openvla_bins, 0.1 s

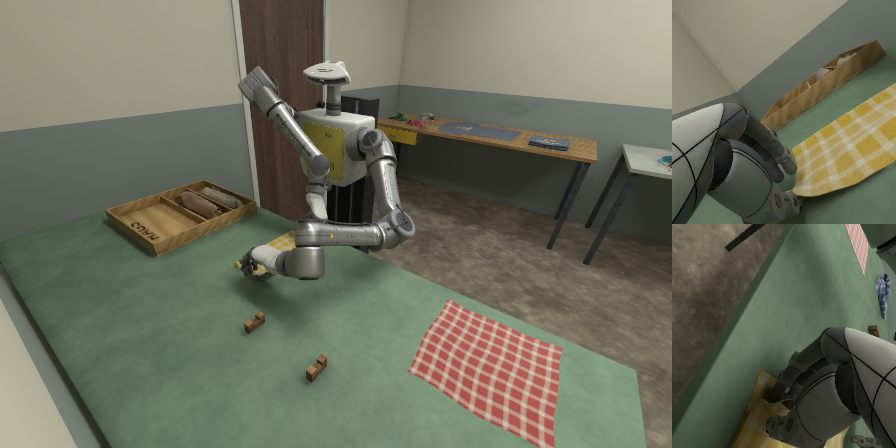R -107 39 1062, -55 76 33, 53 63 -57, 18, tips 16 34 134, 25 68 135, 6 67 135, -12 68 131. L -228 141 880, -45 62 65, 73 67 -13, 18, tips 16 -33 134, 25 -67 135, 6 -68 135, -11 -68 131. Base. Camera 1410, 3 -87 -50

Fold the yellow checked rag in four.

133 130 125 123 129 126 43 128 128 128 128 128 128 128 128 128 128 128 128 132 129 125 127 129 127 44 128 128 128 128 128 128 128 128 128 128 128 128 128 128 128
